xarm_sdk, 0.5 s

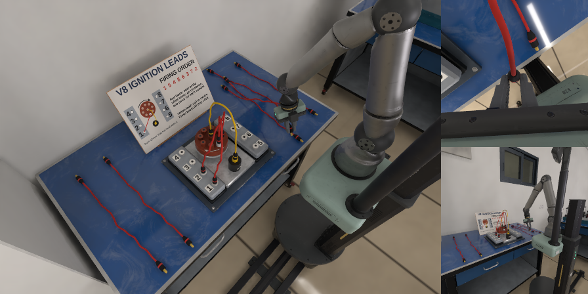R 297 50 919, -26 -8 -96, -46 -87 20, 15. Base. Camera 12 725 1768, 41 -39 -82, -69 -72 0
arm.set_servo_cartesian([297.5, 50.2, 919.2, 168.3, 10.9, -30.0])
arm.set_gripper_position(119)
base.move(0.0, 0.0, 0.0)

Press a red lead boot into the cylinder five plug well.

arm.set_servo_cartesian([336.6, 120.9, 921.5, 171.4, -7.9, -36.7])
arm.set_gripper_position(3)
base.move(0.0, 0.2, 0.0)
